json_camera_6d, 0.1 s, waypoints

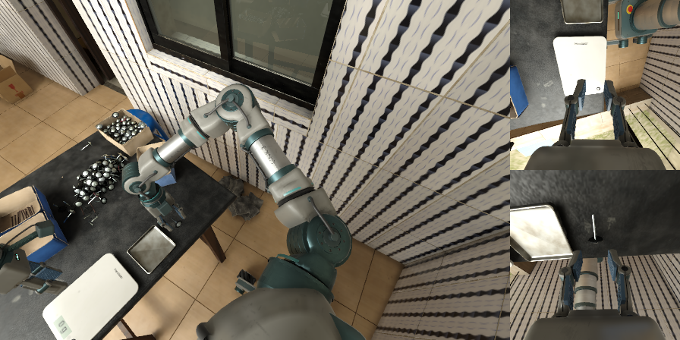R -262 165 759, 20 66 72, 66 -64 40, 42. L -450 248 520, 20 59 79, 72 46 -52, 30. Base. Camera 792, 0 -53 -85
{"right": {"position": [-0.262, 0.165, 0.759], "rotation": [-0.725, -0.394, 0.565, 0.658, -0.637, 0.401], "gripper": 0.042}, "left": {"position": [-0.450, 0.248, 0.520], "rotation": [0.667, -0.667, 0.333, 0.719, 0.458, -0.522], "gripper": 0.030}, "base": [0.000, 0.000, 0.000]}

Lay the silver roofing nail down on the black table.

{"right": {"position": [-0.254, 0.150, 0.719], "rotation": [-0.726, -0.393, 0.564, 0.657, -0.636, 0.403], "gripper": 0.042}, "left": {"position": [-0.450, 0.248, 0.520], "rotation": [0.659, -0.675, 0.331, 0.724, 0.450, -0.523], "gripper": 0.030}, "base": [0.000, 0.000, 0.000]}
